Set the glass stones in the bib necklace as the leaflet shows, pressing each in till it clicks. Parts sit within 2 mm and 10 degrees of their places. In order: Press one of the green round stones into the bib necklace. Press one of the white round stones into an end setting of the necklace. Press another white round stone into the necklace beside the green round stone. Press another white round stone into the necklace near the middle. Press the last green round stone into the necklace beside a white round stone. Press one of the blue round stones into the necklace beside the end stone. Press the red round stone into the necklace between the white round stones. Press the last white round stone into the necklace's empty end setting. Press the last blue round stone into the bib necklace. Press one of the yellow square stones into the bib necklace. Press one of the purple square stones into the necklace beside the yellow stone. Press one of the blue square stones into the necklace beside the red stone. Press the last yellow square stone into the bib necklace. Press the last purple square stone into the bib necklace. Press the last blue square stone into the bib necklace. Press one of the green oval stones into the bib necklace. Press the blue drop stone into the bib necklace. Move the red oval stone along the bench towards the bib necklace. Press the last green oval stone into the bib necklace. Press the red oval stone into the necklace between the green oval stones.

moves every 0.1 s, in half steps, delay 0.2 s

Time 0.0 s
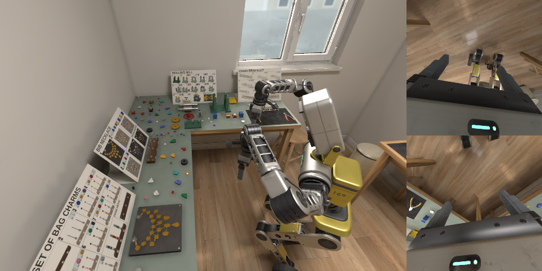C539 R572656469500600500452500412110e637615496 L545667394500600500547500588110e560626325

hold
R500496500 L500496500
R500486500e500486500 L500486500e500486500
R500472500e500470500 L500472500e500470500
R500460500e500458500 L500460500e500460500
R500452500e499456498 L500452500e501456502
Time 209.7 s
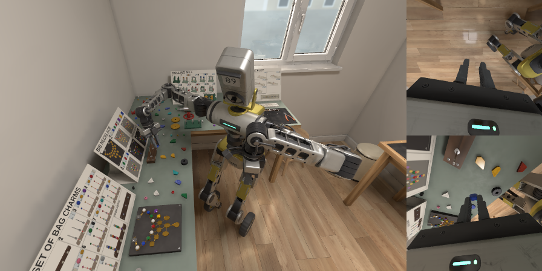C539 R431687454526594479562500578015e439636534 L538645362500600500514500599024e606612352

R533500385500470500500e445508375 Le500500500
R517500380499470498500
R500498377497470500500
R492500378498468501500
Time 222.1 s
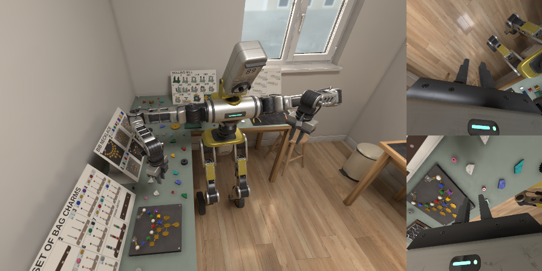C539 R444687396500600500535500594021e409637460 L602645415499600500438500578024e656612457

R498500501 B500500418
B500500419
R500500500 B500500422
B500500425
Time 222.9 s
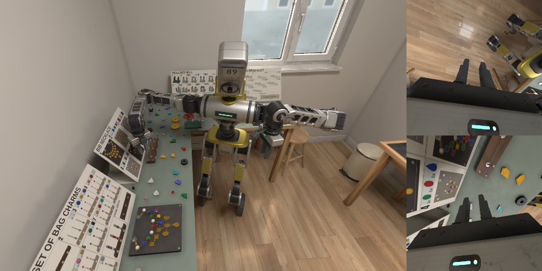C539 R411687447500600500573500568021e408637519 L561645393499600500479499598024e629612408

R500500497 B500500463
B500500474
B500500485
R500500497 L503500500
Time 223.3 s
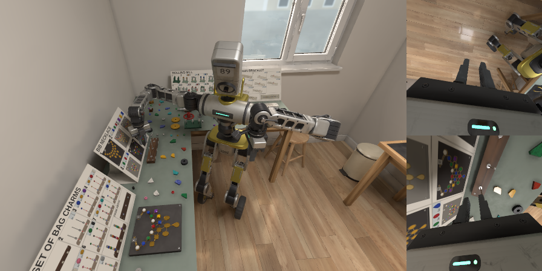C539 R406687465500600500582500557021e414637537 L547645391500600500493500600024e616612395

hold
hold
hold
hold
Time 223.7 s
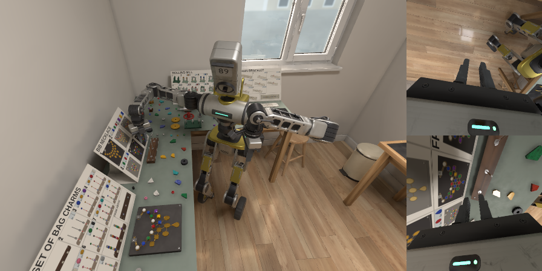C539 R406687468500600500584500555021e415637540 L544645391499600500496500600024e613612393

R500474500500500500504
R500450507
R502440540
R504446581
R505466610
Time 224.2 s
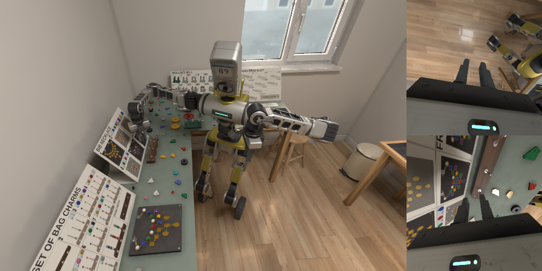C539 R406682469500600500584500555025e415637540 L545645390499600500496500600024e614612393

R502488619
R494502622e593490593
R484502622e596472576
R460500612e573478551
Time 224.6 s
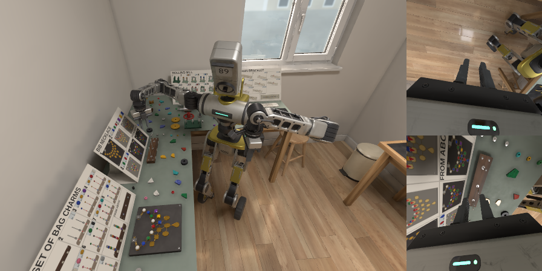C539 R406675489500600499584500555025e427636557 L545645391499600500496500600024e614612393

R434498601e544492527
R414500586500502500500e513496508
R404502579e492498496
R399500572e474498484
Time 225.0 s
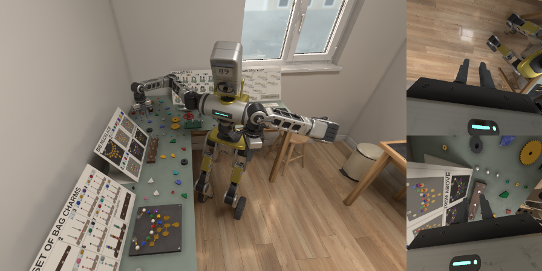C539 R398675513500600499584500555025e443633569 L545645391499600500496500600024e614612393

R398502570e464500477
R398502570e456500470
R398506570e452500463
R401522568e450504457
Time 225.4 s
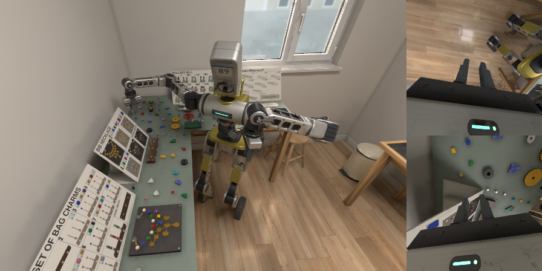C539 R378675530501600499584500554025e439632566 L545645391499600500496500600024e614612393

R410544560
R437578540
R467604519
R486612505
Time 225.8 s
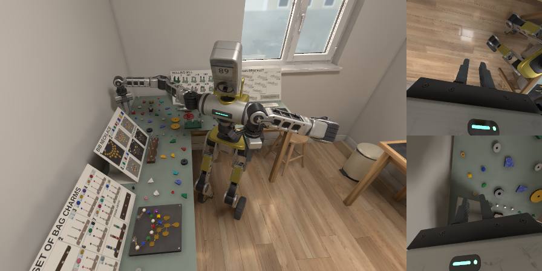C539 R358679544501600499584500554025e428633557 L545645391499600500496500600024e614612393

R493606497
R498584497e493518493
R499558498
R502528499
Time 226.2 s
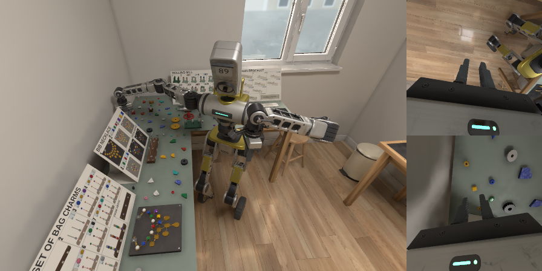C539 R353702547501600500584500554025e424636554 L545645391499600500496500600024e614612393

R500508500
hold
hold
hold
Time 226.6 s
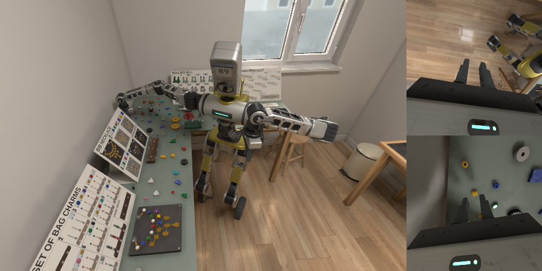C539 R353709547500600500584500554025e423638553 L545645391499600500496500600024e613612393

hold
R500500497
hold
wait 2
R503512498500502500500
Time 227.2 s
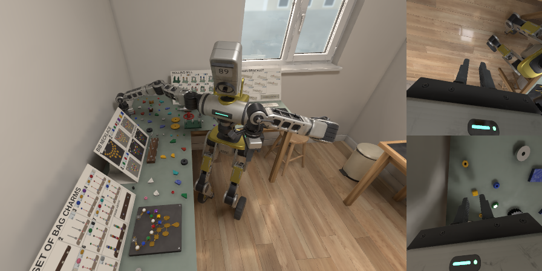C539 R353709546500600500584500554025e423638552 L545645391499600500496500600024e613612393

R505524497500504500500
R505538497500506500500
R505544497501506502500
R502538496
R502526499
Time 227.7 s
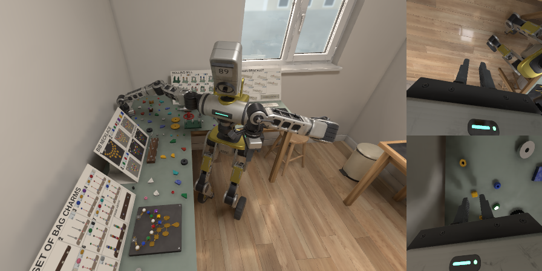C539 R354714546500600500585500552025e423638552 L545645391499600500496500600024e613612393

R500512500
R500504500
hold
hold
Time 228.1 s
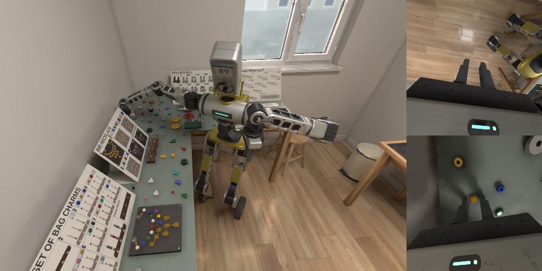C539 R355720546500600500586500550025e422639551 L544645391499600500496500600024e613612393

R500500500500500500475
hold
hold
hold
R500486500
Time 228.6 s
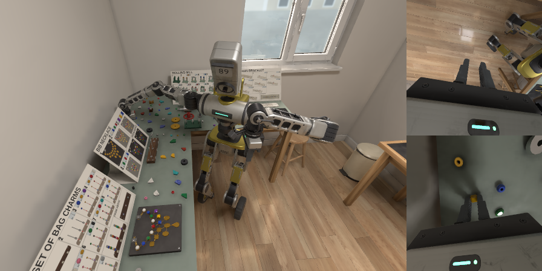C539 R355720545500600500586500551015e422639551 L545645391499600500496500600024e613612393

R500464500
R501432502e517494520
R501402502
R500386500
R500380500499500498500
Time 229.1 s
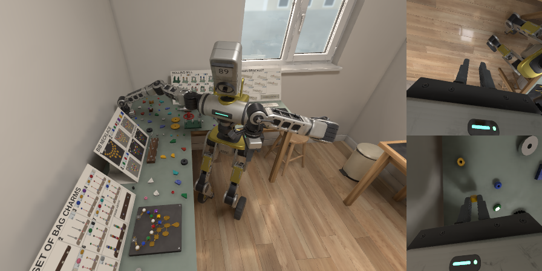C539 R355713545499600500586500551015e424638553 L544645391499600500496500600024e613612393

R511384495
R527392486e520486518
R552414470500492500500e535492532
R578446451500480500500e546492541
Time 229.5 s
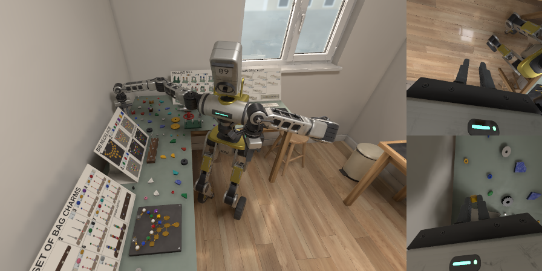C539 R355688545500600500586500550015e427633556 L544645391500600500496500600024e613612393

R596474441499470498500e553498543
R604490436499468498500e552502539
R606500434499466498500e548506532
R606502434500466497500
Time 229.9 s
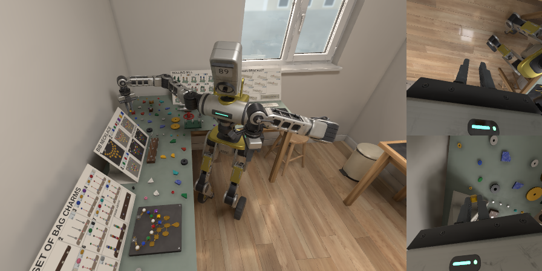C539 R370675536499600500579501561015e436632564 L545645391500600500496500600024e613612393

R604502433499466496500
R602502430498466497500
R586502417499466498500e503484500
R561502400499466498500
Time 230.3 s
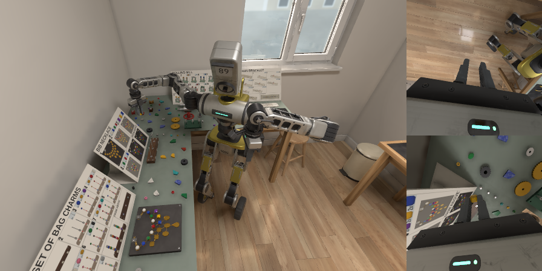C539 R391674523499600500563500578015e445632570 L545645391500600500496500600024e614612393

R529502389499464496500
R495502383498464497500
R479518395499472498500
R478544417500482500500
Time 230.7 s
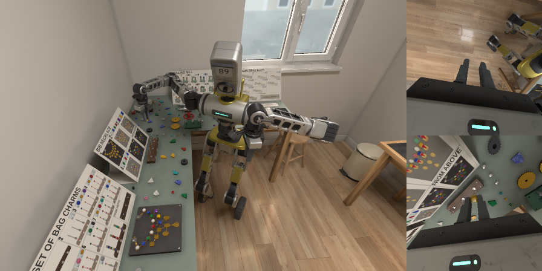C539 R404674504500600500541500591015e439630566 L545645391499600500496500600024e613612393

R486558449498490501500
R492556479
R498540497
hold
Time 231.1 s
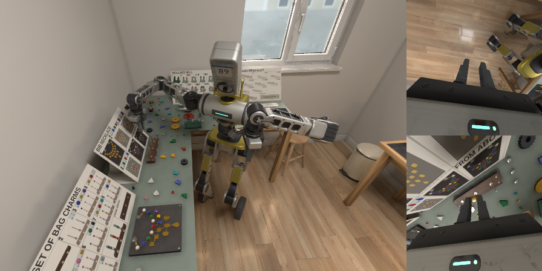C539 R400682486500600500527500596015e424631554 L544645390499600500496500600024e613612393

R501504502
hold
hold
B500500503
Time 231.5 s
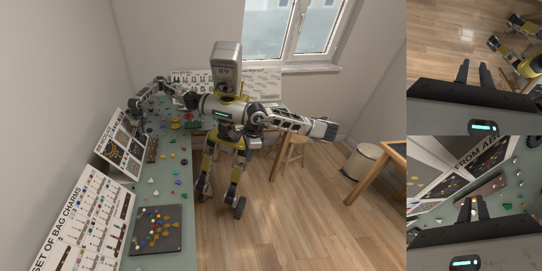C539 R400687485500600499527501596015e424631554 L545645391499600500496500600024e614612393

B500500511
B500500523
R500500497 B500500535
L502500499 B500500546
L503500500 B500500556
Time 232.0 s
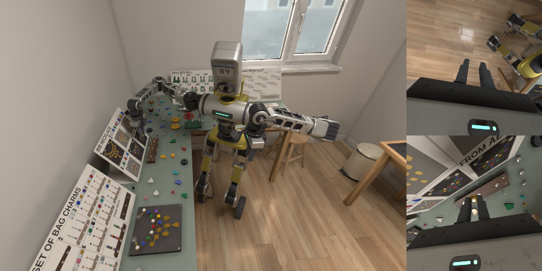C539 R400687481500600499524501597015e423631550 L548645391499600500493500600024e617612396

B500500565
R502500499 B500500572
B500500576
B500500578
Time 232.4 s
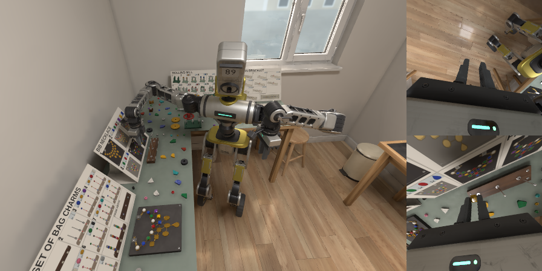C539 R404687459500600499508501600015e414631531 L564645394499600500477500597024e631612410

B500500579
B500500579
B500500576
B500500570
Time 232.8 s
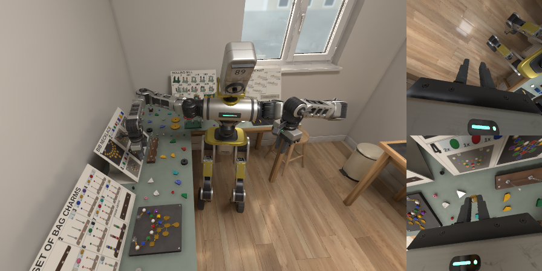C539 R414687430500600499485501599015e408631502 L585645403499600500455500589024e647612434

B500500563
B500500554
B500500545
B500500534
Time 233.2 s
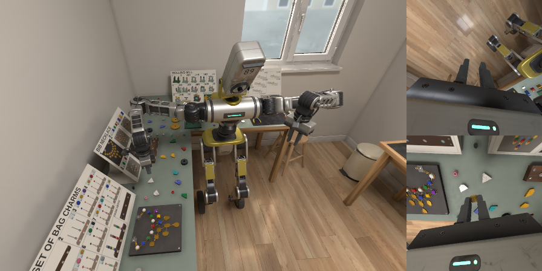C539 R430687406500600500465500594015e409631475 L602645415499600500438500578024e656612458

R498500501 L499500498 B500500522
hold
R497500502 B506500496
R498500501 B518500483
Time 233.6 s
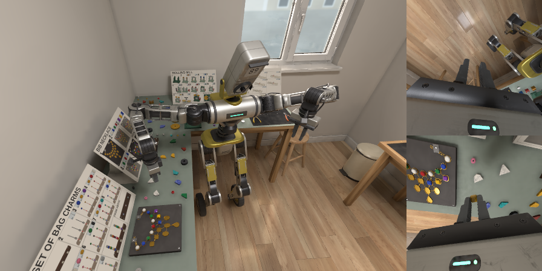C539 R439687395500600500455501589015e411631462 L610645423499600500430500571024e659612471

B532499470
R499502496 L500502493 B544498459
B553498450
B560497444
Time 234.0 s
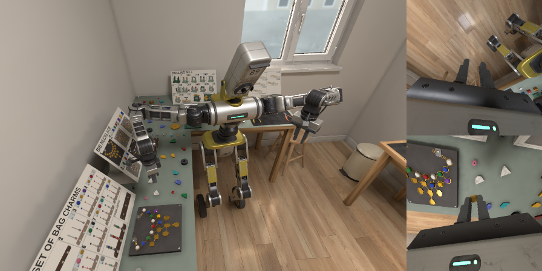C539 R437687394500600499459501591015e412631461 L608645414499600500433500574024e660612460

R500500500 B563497441
B564496441
B561497443
L498500501 B555497448
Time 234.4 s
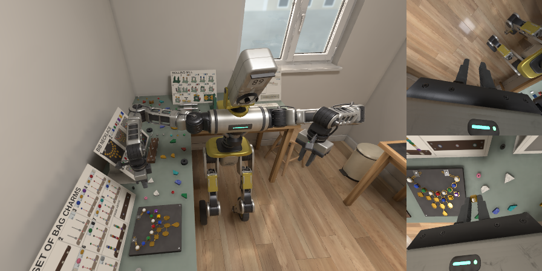C539 R427687386500600499474501596015e413631458 L600645378499600500445500584024e658612416

B545498456
B534499467
B521499480
R503498500 L502498503
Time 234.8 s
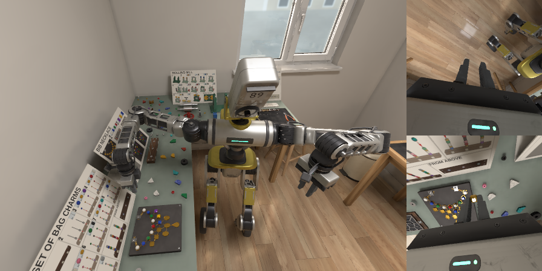C539 R417687381500600499489501599015e414631454 L586645346499600501459499591024e649612375

L502498503
hold
R500500500
hold
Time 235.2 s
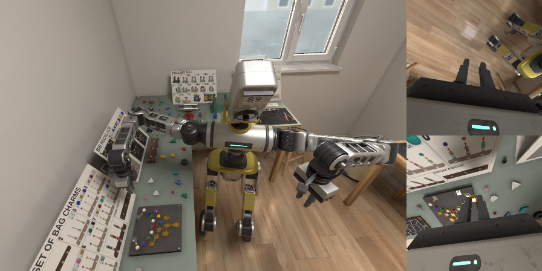C539 R414687380500600499492501600015e414631452 L582645340499600500462499593024e646612366

hold
R500500500
hold
hold
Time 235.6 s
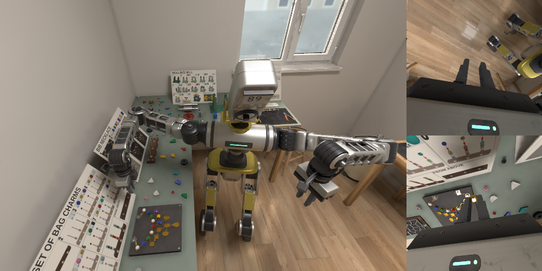C539 R414687380500600499492501600015e414631453 L582645340499600500462500593024e646612366

hold
R525506490
R551512476
R579520459
R597526443
R596530424
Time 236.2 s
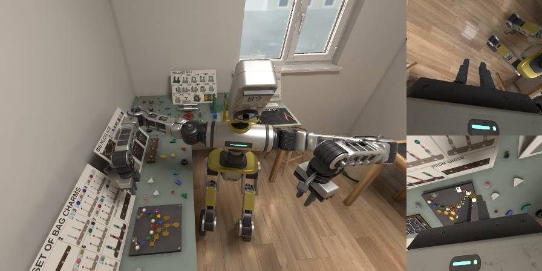C539 R420688378500600499492501600015e413631450 L582645340499600500462500593024e646612366

R581530407
R559528394500500500500
R542530387
R526548403500500500500e517534397
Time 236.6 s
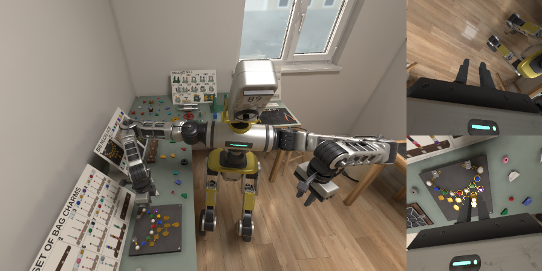C539 R438694362500600500492500600015e409638428 L582645340499600500462500593024e646612366

R516568430
R508568463
R502556489
R497532500
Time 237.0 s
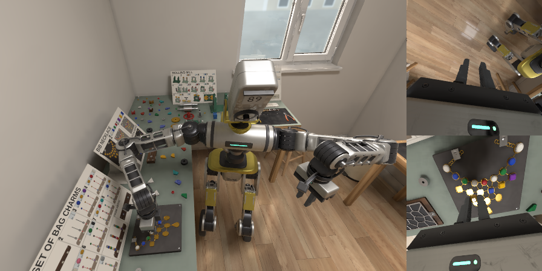C539 R445704342500600501492499600015e412646406 L582645340499600500462500593024e646612366

hold
hold
hold
hold
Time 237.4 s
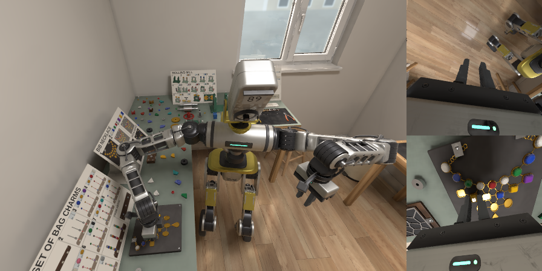C539 R446712341500600500492500600015e412649404 L582645340499600500462500593024e646612366

hold
R498500501
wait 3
R504502499
R509504499
R506508498
R502508499
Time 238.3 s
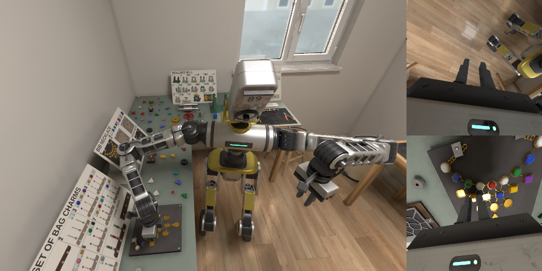C539 R446712341500600500492500600015e412649405 L582645340499600500462500593024e646612366

R500510500
R500510500
R500512500
R500514500
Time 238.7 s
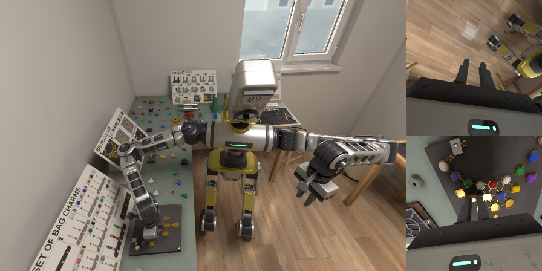C539 R446714341500600500492500600015e413650404 L582645340499600500462500593024e646612366

R500518500
R500526500
R501528502
R500524503
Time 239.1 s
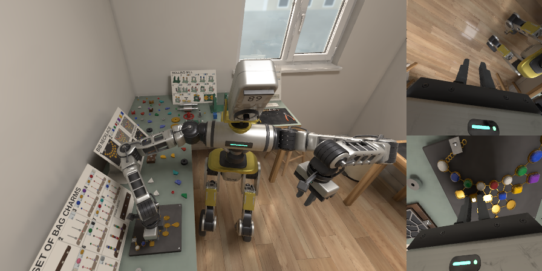C539 R446715341500600499492501600015e413650404 L582645340499600500462500593024e646612366

R500512503
R500504503
R501502502
hold
